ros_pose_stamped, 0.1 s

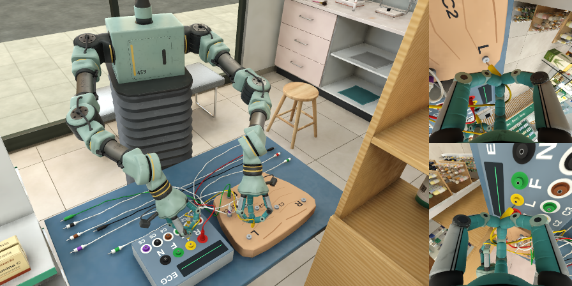R 738 -53 133, 40 39 -83, -90 33 -28, 1, tips 0 -9 133, 6 3 130, -7 7 133. L 759 144 119, 53 -16 -83, 64 71 28, 1, tips 0 9 132, 5 -3 130, -8 -6 132. Base. Camera 1313 -240 929, -73 32 -61, 37 93 4
right_pose: {position: {x: 0.7375, y: -0.0530, z: 0.1332}, orientation: {x: -0.578, y: 0.763, z: 0.037, w: 0.288}}
right_gripper: {position: 0.0011}
right_thumb: {thumb_x: 0.0000, thumb_y: -0.0086, thumb_z: 0.1325}
right_index: {index_x: 0.0062, index_y: 0.0035, index_z: 0.1298}
right_middle: {middle_x: -0.0071, middle_y: 0.0069, middle_z: 0.1331}
left_pose: {position: {x: 0.7593, y: 0.1443, z: 0.1186}, orientation: {x: 0.377, y: 0.880, z: 0.035, w: 0.287}}
left_gripper: {position: 0.0010}
left_thumb: {thumb_x: 0.0000, thumb_y: 0.0090, thumb_z: 0.1325}
left_index: {index_x: 0.0050, index_y: -0.0034, index_z: 0.1298}
left_middle: {middle_x: -0.0084, middle_y: -0.0061, middle_z: 0.1322}
base: {forward: 0.0000, left: 0.0000, turn_left: 0.000}

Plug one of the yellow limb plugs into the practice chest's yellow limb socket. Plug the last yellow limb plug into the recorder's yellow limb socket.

right_pose: {position: {x: 0.7423, y: -0.0438, z: 0.1252}, orientation: {x: -0.577, y: 0.763, z: 0.035, w: 0.290}}
right_gripper: {position: 0.0000}
right_thumb: {thumb_x: 0.0000, thumb_y: -0.0033, thumb_z: 0.1284}
right_index: {index_x: 0.0033, index_y: 0.0022, index_z: 0.1279}
right_middle: {middle_x: -0.0002, middle_y: 0.0005, middle_z: 0.1266}
left_pose: {position: {x: 0.7731, y: 0.1356, z: 0.1085}, orientation: {x: 0.373, y: 0.881, z: 0.037, w: 0.290}}
left_gripper: {position: 0.0000}
left_thumb: {thumb_x: 0.0000, thumb_y: 0.0013, thumb_z: 0.1272}
left_index: {index_x: 0.0000, index_y: -0.0004, index_z: 0.1258}
left_middle: {middle_x: 0.0006, middle_y: -0.0002, middle_z: 0.1252}
base: {forward: 0.0000, left: -0.0001, turn_left: 0.000}
